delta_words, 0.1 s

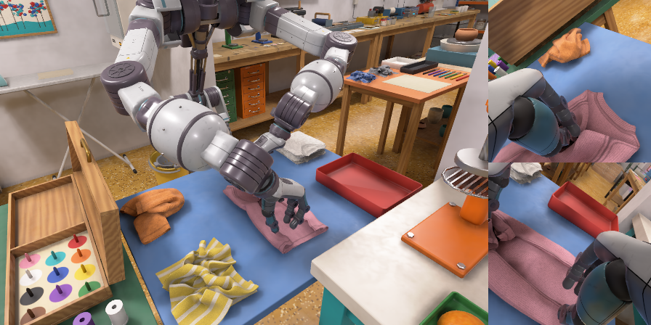R 74 532 580, -1 100 0, 84 1 54, 25, tips 21 35 153, 30 81 155, 5 81 155. L 12 540 778, 0 100 1, 90 0 44, 0, tips 12 -61 148, 31 -61 153, 6 -72 157. Base. Camera 585, -2 51 86, 100 5 0

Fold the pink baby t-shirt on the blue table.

R away 4 tipnear 1 tipleft 1 open 4t500497500i500504500m500503500 L right 0t513478489i497517491m501517492
